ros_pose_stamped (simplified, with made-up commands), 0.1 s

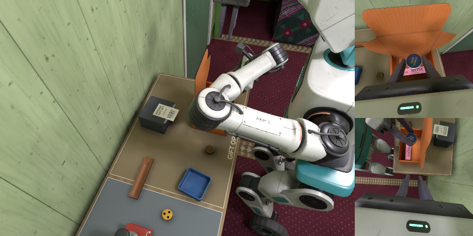R 458 -132 246, -5 33 -94, 99 10 -2, 28. L 397 59 152, 60 3 -80, 17 -98 9, 56. Base. Camera 210 677 842, 31 -50 -81, -88 -47 -4
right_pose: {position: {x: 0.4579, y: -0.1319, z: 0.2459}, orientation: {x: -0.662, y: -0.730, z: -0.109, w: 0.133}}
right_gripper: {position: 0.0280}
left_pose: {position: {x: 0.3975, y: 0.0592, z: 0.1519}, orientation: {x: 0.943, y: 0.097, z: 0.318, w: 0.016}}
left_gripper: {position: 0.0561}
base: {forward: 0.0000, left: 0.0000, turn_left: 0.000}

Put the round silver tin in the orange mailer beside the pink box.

right_pose: {position: {x: 0.4580, y: -0.1319, z: 0.2459}, orientation: {x: -0.662, y: -0.730, z: -0.109, w: 0.133}}
left_pose: {position: {x: 0.4125, y: 0.0399, z: 0.1235}, orientation: {x: 0.935, y: 0.088, z: 0.343, w: -0.020}}
left_gripper: {position: 0.0512}
